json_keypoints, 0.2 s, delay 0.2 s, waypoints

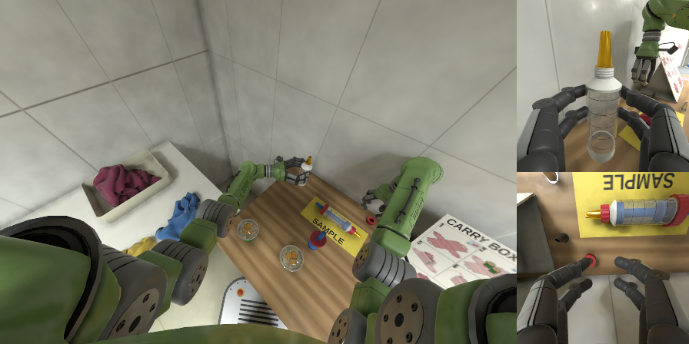R 466 -419 118, 2 0 -100, 61 79 1, 34, tips 18 -25 146, 18 25 147, -18 25 147, -18 -25 147. L 602 -144 151, 13 -99 1, -99 -13 1, 40, tips 18 28 146, 18 -28 146, -18 -28 146, -18 28 146. Base. Camera 108 8 762, 60 7 -80, 12 -99 0
{"right": {"points": [463.3, -419.0, 237.5, 449.0, -440.3, 117.2, 482.0, -397.6, 117.9], "thumb": [18.4, -25.0, 146.4], "index": [18.4, 24.9, 146.8], "middle": [-18.4, 24.7, 146.6], "ring": [-18.4, -24.7, 146.7]}, "left": {"points": [586.4, -25.1, 150.0, 572.5, -148.0, 150.8, 632.3, -140.0, 150.4], "thumb": [18.2, 28.3, 145.8], "index": [18.4, -28.0, 145.8], "middle": [-18.4, -28.1, 145.7], "ring": [-18.4, 28.1, 145.9]}, "base": [0.0, 0.0, 0.000]}

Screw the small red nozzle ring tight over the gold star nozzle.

{"right": {"points": [448.5, -451.5, 195.7, 434.2, -474.8, 75.8, 467.2, -432.0, 75.7], "index": [18.4, 24.9, 146.1], "middle": [-18.4, 23.9, 146.7], "ring": [-18.4, -25.1, 146.6]}, "left": {"points": [586.9, -24.9, 150.9, 579.3, -146.9, 151.0, 624.7, -141.1, 150.8], "thumb": [18.2, 7.2, 138.8], "index": [18.4, 2.0, 134.8], "middle": [-18.4, 2.0, 134.7], "ring": [-18.4, -1.9, 134.9]}, "base": [0.4, 0.4, 0.000]}
